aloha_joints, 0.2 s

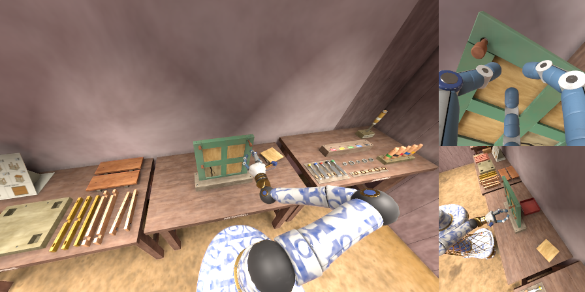R joints 83 76 53 137 -39 -63 130, 556 -143 332, 100 -3 0, 0 0 -100, 29, tips 0 -22 147, 20 11 147, -20 11 147. Torso joints 587. Base. Head -10 43. Camera 22 136 937, 72 -13 -68, -18 -98 0
[1.451, 1.322, 0.925, 2.388, -0.687, -1.102, 2.277, 0.21, 0.000, -0.022, 0.147, 0.020, 0.011, 0.147, -0.020, 0.011, 0.147, 0.587, 0.000, 0.000, 0.000, -0.178, 0.750]

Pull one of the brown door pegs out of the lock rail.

[1.413, 1.465, 0.824, 2.271, -0.827, -1.098, 2.287, 0.19, 0.000, -0.022, 0.146, 0.019, 0.011, 0.147, -0.019, 0.010, 0.147, 0.587, 0.000, 0.000, 0.000, -0.178, 0.750]
